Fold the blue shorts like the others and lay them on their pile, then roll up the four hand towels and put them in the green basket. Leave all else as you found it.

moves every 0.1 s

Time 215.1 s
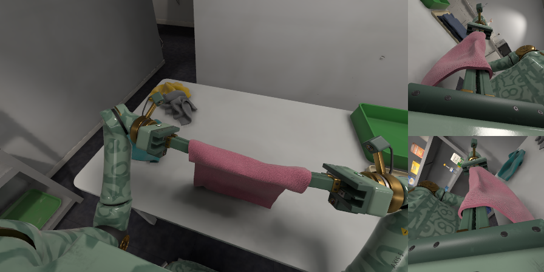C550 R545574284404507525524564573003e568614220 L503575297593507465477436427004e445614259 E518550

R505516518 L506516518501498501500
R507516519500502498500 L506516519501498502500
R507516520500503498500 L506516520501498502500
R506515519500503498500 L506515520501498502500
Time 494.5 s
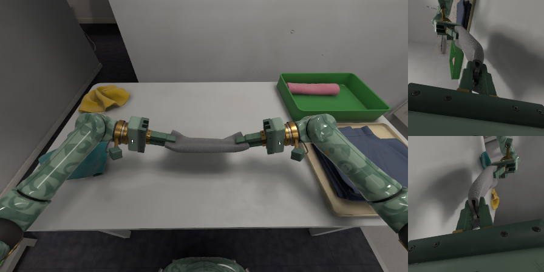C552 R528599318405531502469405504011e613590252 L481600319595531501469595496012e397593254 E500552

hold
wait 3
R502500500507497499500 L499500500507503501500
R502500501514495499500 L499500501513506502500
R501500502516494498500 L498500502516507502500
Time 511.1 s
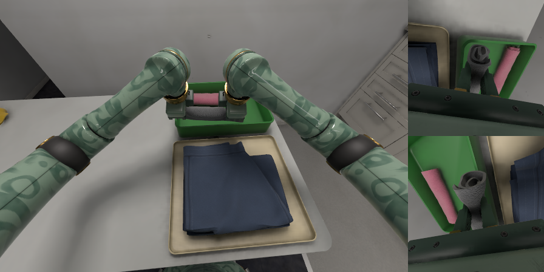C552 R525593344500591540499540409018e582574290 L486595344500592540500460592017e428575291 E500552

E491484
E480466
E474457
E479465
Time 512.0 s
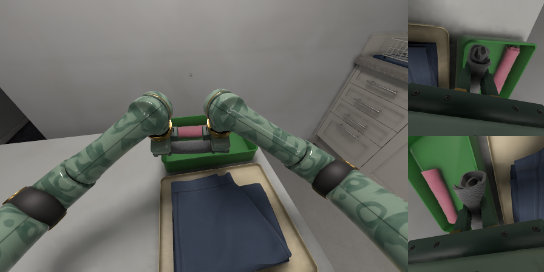C542 R513597343496591540508540409018e576578296 L474599339496592540491460591017e421579281 E494542

hold
R503500510 L503500508
R505500521500499500500 L506500518501499500500
R508501532501497500500 L509500529501498500500
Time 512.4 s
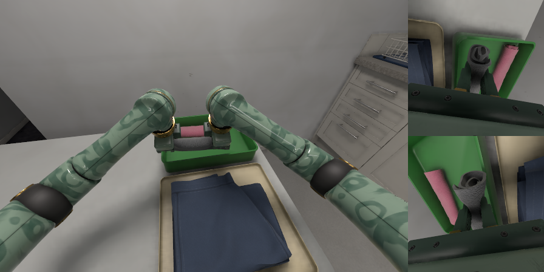C542 R514598349496592540509540409018e575578296 L475599345496592540490460591017e424579282 E494542

R509502539502497500500 L510501534502497500500
R508503539502497500500 L509503534502497500500
R507505535502497500500 L507504531503498500500
R505508528502497500500 L505507526503498500500
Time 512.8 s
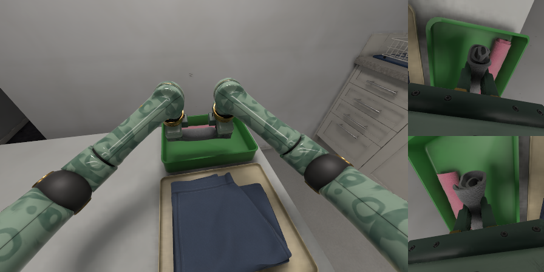C542 R517600365494591541513541410018e572576297 L479601359494591541486459590017e434574286 E494542

R503513523502498500500 L503513521
R500523519502499501500 L500524518502499500500
R498534515502499500500 L498534516503500500500
R497540513502499500500 L496540514
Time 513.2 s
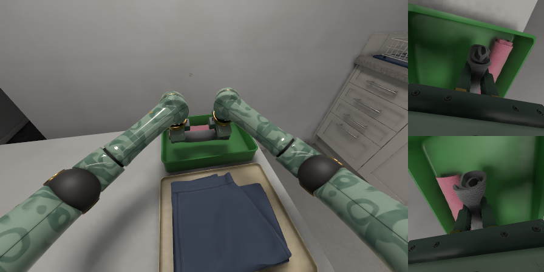C542 R517612373493591542515542411018e569577297 L479613367493590542485457589017e438574287 E494542

R497539514502500500500 L496539514
R497531517503500500500 L497532517503500501500
R496522521504500501500 L497522521504500501500
R496511522505500501500 L496510522504500501500
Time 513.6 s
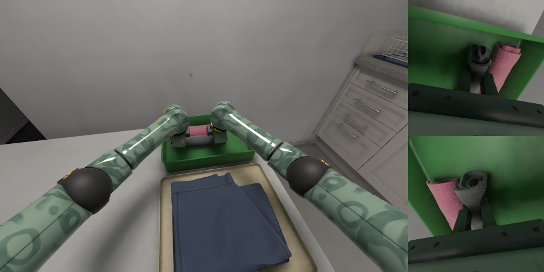C542 R515624381492589545514545412018e563578297 L477625375492589545485454588017e444574287 E494542

R497503520505499500500 L496503520504500501500
R499500512 L498500512
R500500504501500500500
L500500501
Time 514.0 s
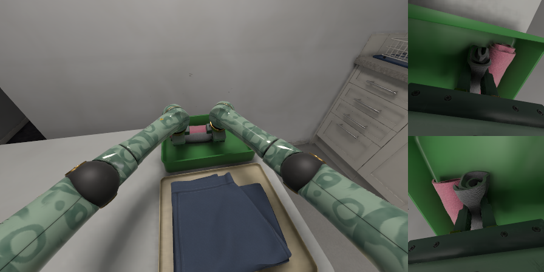C542 R515624385492588548514548414018e559575298 L477625379492588547486452587017e449570288 E494542

hold
hold
R499500503502500500500 L499499502502500500500
R499500505503500500500 L499499504504501500500
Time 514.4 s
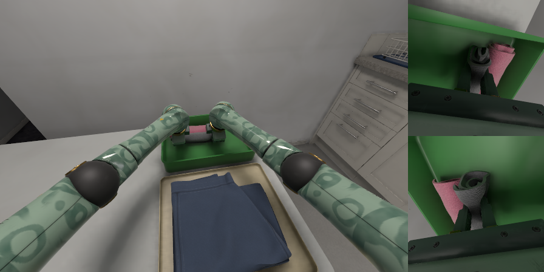C542 R515624386492587549514550414018e559575298 L476625380492587549486450586017e449570288 E494542

R499500506504500500500 L499500505505501501500
R499500506504500500500 L499500506504500501500
R499500506504500501500 L498499506504500501500
R498499506504500501500 L499499505504500501500
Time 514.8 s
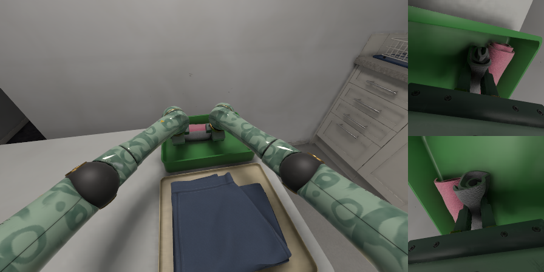C542 R514624389491584554513554417017e558575298 L476625382492584554487445583017e449570288 E494542

R499500503503499500504 L499500503503500500500
hold
L500499500
hold
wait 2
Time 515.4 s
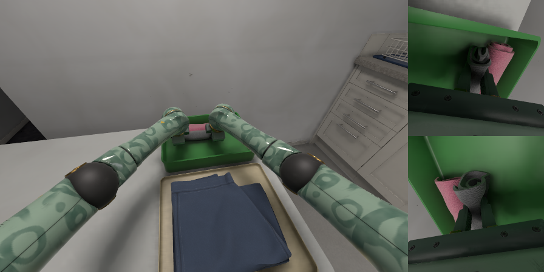C542 R514624389491583555514556418017e558576298 L476625383492583555487444582017e448571288 E494542

R500498502501501500513 L499498502502500501514
R500495504503501500540 L499496504503499501540
R500490504504500500540 L499490504503499501531
R500484502504500501517 L500483502503500501510
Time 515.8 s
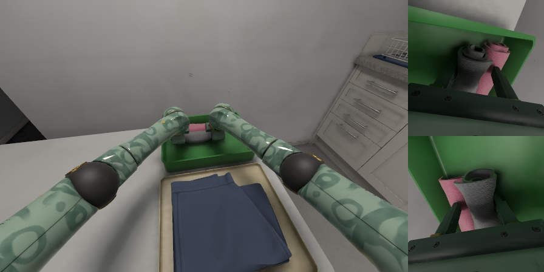C542 R514622390491581558513558420060e559576298 L476623384490581558487441580062e448570288 E494542

R500479499503500501500 L500479499503500501500
R500478496 L500479496503500501500
R501479493501500500500 L501479493
R502480491 L501480490500500500500
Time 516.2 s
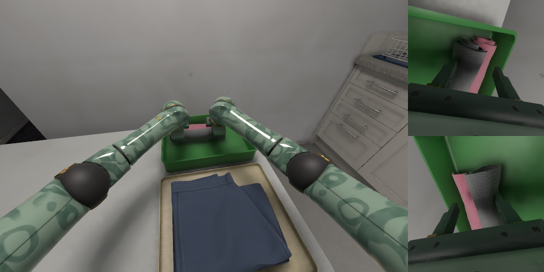C542 R514613389491579560512561422067e563576298 L476615383490579561488438578067e443571288 E494542

R502481489499500500500 L502480489499500499500
R503482488498500500500 L502482487498500499500
R503483486497500500500 L501483486497500500500
R504484485497500499500 L501484485497500500500e491499500
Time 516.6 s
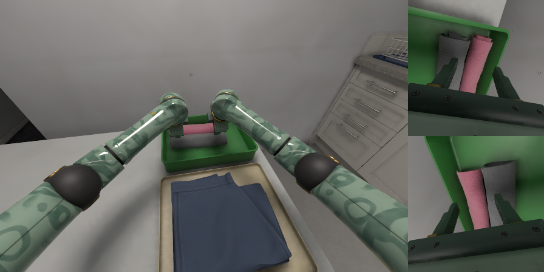C542 R515606384491580559512559421067e567576298 L476607378490580559487440579067e439572287 E494542

R503487487 L502487487e493499500
R502492491 L501492490
R501496495499500500500 L501496494499500500500
hold
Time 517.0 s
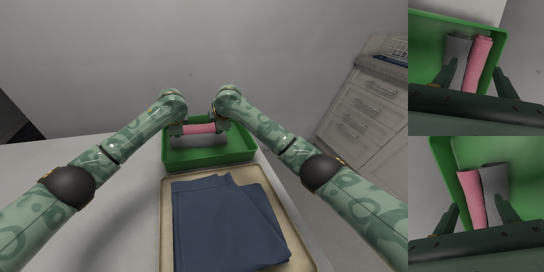C542 R517602380491581557513558420067e570576298 L477603374490581557487442580067e436572287 E494542

hold
hold
R503498493498500500500 L493497493498500500500
R505495485496501500494 L485495485496500499495
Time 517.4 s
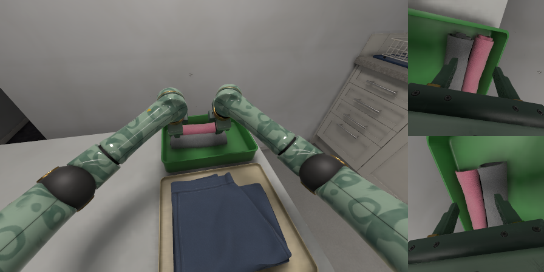C542 R517602379491582556513557419067e570576297 L476603372490582556487443581067e435573287 E494542

R508492477495501499500 L476493477495500499500
R510491471494501499496 L469491471494501499496
R512490468492501499500 L466491468492501499500
R511490468492501499496 L466490467492501499495
